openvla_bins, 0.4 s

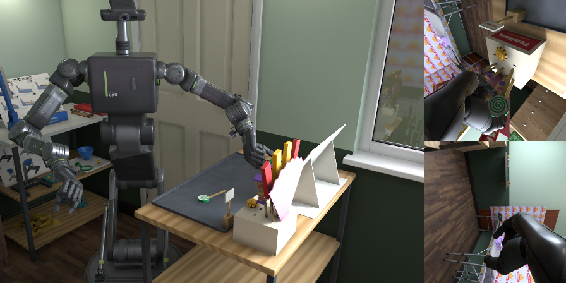R -478 218 1272, -16 88 -45, 93 -1 -36, 22, tips 15 21 125, 15 73 126, 6 43 74, -10 40 66, -21 39 60. L 206 76 1395, 85 52 -7, 46 -70 55, 26, tips 16 -18 125, 15 -73 125, 6 -44 69, -10 -41 61, -21 -40 55. Base. Camera 789, 2 -94 -35

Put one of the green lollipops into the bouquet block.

128 128 128 128 128 128 57 128 128 128 128 128 128 128 128 128 128 128 128 128 128 128 128 132 127 129 129 127 30 128 128 128 128 128 128 128 128 128 128 128 128 128 128 128 128 128 128
